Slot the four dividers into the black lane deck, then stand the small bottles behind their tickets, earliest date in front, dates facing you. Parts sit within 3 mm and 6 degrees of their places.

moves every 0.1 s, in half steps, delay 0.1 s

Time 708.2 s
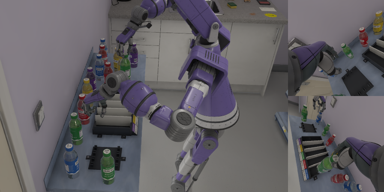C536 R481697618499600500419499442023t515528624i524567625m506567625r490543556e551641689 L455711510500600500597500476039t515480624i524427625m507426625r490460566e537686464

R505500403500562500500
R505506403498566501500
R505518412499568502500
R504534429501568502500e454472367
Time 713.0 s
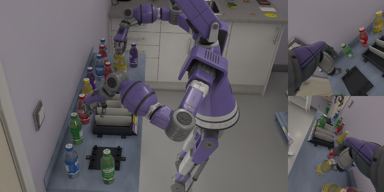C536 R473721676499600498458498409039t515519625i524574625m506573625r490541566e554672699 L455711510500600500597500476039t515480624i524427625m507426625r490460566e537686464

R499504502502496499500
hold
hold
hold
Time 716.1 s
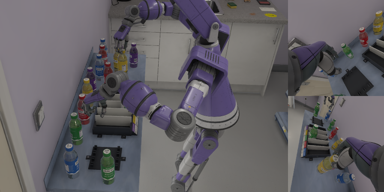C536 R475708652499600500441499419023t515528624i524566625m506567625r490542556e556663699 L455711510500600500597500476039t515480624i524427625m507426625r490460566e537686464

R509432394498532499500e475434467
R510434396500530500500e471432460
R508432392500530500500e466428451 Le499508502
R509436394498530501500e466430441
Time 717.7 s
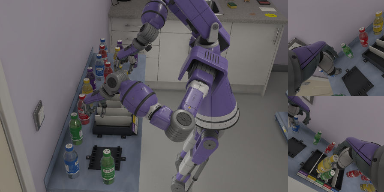C536 R483697569499600500400499501023t515528624i524566625m506567625r490542556e531623637 L455711510500600500597500476039t515480624i524427625m507426625r490460566e537687464

R501606502500526500500e434600486
R500594500500522500500e440606493
R502568499501514502500e460586496
R502548499501510502500e475564500
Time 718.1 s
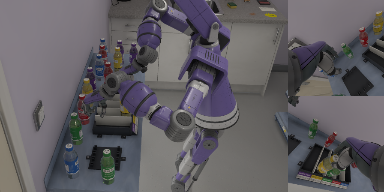C536 R483718569499600500402499519023t515528624i524566625m506566625r490542556e518643633 L455711510500600500597500476039t515480624i524427625m507426625r490460566e537687464

R502526499e488540501
R502516499e492528502
R500506500e493520506
R500504500t502516496i499492498m500492498r500501500e495518505
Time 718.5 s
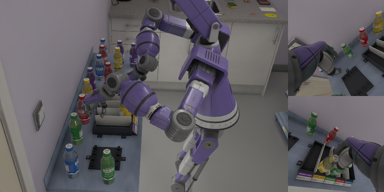C536 R483728569498600500403498525023t515528624i524566625m506567625r490542556e514654633 L455711510500600500597500476039t515480624i524427625m507426625r490460566e537687464

R501504502t501506499i500497499m500497499r500501500e495518505
R501504502t500499500i500501500m500501500r500499500e497518505
Rt500499500i500502500m500502500r500499500
Rt500498500i500502500m500502500
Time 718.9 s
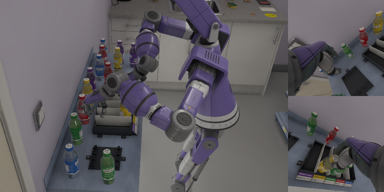C536 R483728569498600500403498525025t515526625i524567625m506567625r490543556e513658635 L455711510500600500597500476039t515480624i524427625m507426625r490460566e537687464

Rt500498500i500502500m500503500
Rt500494500i500505500m500505500r500500502
Rm500505500r500499505
Rr500498507
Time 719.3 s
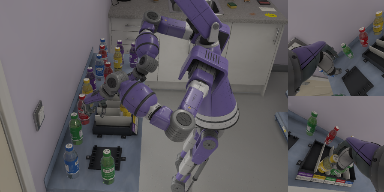C536 R483729569498600500403498525030t515524625i524569625m506570625r490542556e513658635 L455711510500600500597500476039t515480624i524427625m507426625r490460566e537687464

Rt500499500r500498506
Rr500499505
hold
Rr500500502 L501500504500498500500
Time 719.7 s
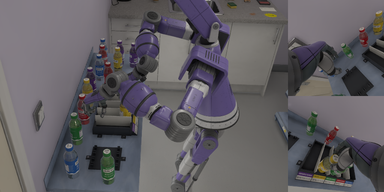C536 R483729569498600500403498525039t515520625i524573625m506574625r490540564e513658635 L455711510500600500597500476039t515480624i524427625m507426625r490460566e537687464

L503504512501494498500
L508506521501490496500
L510506530500486494500e482508509
L512504538500482494500e474506513
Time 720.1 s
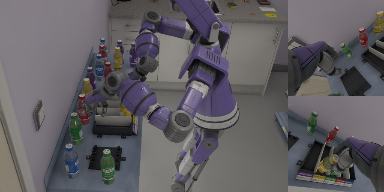C536 R483729569498600500403498525038t515520625i524573625m506574625r490540566e513658635 L456712512502600501598498480039t515480624i524427625m507426625r490460566e536688465

L511500543501478496500e469508516
L512494546499476498500e466506519
L510490547499478502500e464502522
L509486541497480505500e466496519
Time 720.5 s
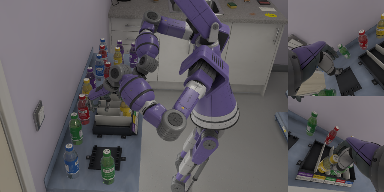C536 R483729569498600500403498525038t515520625i524573625m506574625r490540566e513658635 L458712522505600501600495496039t515480624i524427625m507426625r490460566e529690469

L506488531497482505500e470494518
L504488522499486504500e479496514
L502490514499492504500e488494507
Le495498503
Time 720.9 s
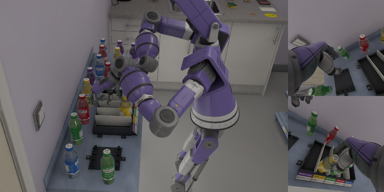C536 R483728569498600500403498525038t515520625i524573625m506574625r490540566e513658635 L459709529500600500600500510039t515480624i524427625m507426625r490460566e523689473

hold
hold
hold
R500494500
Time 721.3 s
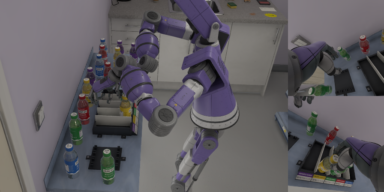C536 R483729569498600500403498525038t515520625i524573625m506574625r490540566e513658635 L459709529500600500599500511039t515480624i524427625m507426625r490460566e522688473

R501484502e498508509
R502470514e500510525
R504462530
R505460559
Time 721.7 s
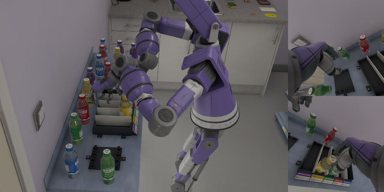C536 R483725570498600500403498525038t515520625i524573625m506574625r490540566e513659638 L459709529500600500599500511039t515480624i524427625m507426625r490460566e522689473

R509468587499500498500 L501500498
R512476608 L502500491500502500500
R514484621e549488615 L505502480500508500500
R515488624e562490616 L508508454500516500500
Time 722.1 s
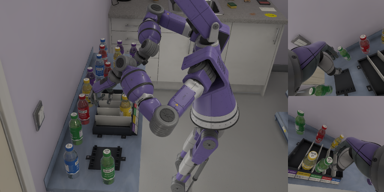C536 R485718588499600500403499524038t515520625i524573625m506574625r490540566e518656656 L460709528500600500600500510039t515480624i524427625m507426625r490460566e523688472

R515488624e574496615 L512514428500522500500
R515488624e585504610 L517518409500530500500
R515488626501500498500e596510603 L518518398501534502500
R515488626e605514592 L519520393502534501500
